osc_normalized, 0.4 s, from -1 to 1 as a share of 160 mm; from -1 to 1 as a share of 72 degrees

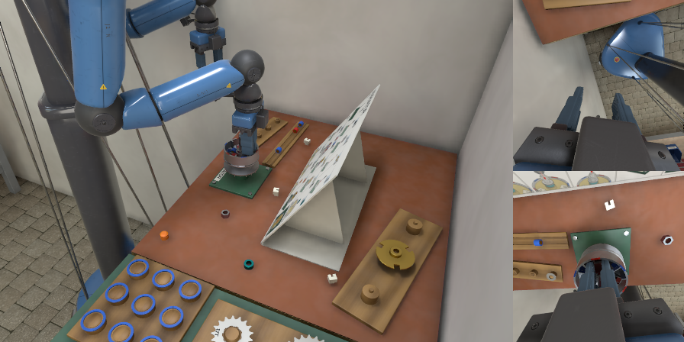R 314 -150 107, 3 5 -100, -50 -86 -6, 12. L 251 180 175, 2 0 -100, -86 -50 -1, 49. Base. Camera 170 -992 704, 15 77 -62, 98 -18 1

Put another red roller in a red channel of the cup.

[0.001, -0.002, -0.024, 0.000, 0.000, 0.005, 0.80, 0.000, 0.000, 0.000, 0.000, 0.000, 0.000, -0.04, 0.000, 0.000, 0.000]
